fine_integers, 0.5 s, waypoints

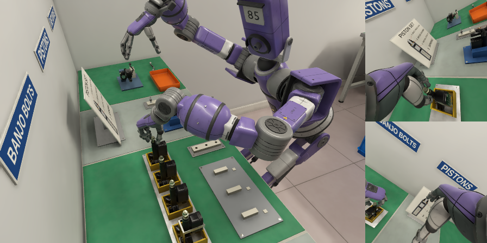R 586 -120 1182, 0 0 -100, 100 0 0, 96, tips 15 -12 123, 21 106 124, 4 106 125, -13 107 122. L 625 70 932, -1 1 -100, -62 79 2, 22, tips 15 -29 124, 24 -66 125, 7 -67 125, -10 -40 62. Base. Camera 733 726 1491, -26 -76 -59, -94 35 -4
58612,-12044,118203,22213,22216,10,9600,1493,-1204,12306,2112,10564,12424,394,10632,12533,-1255,10667,12163,62515,6965,93197,10273,-29635,-238,2222,1497,-2908,12435,2413,-6570,12548,654,-6690,12459,-993,-4025,6223,0,0,0

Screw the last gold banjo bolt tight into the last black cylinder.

58618,-12063,118198,22210,22213,8,9600,1492,-1201,12307,2112,10562,12425,393,10631,12533,-1256,10666,12164,62517,6673,93226,24272,-19787,-187,2093,1510,-2878,12446,2357,-6546,12562,592,-6510,12534,-993,-4013,6604,2,12,0
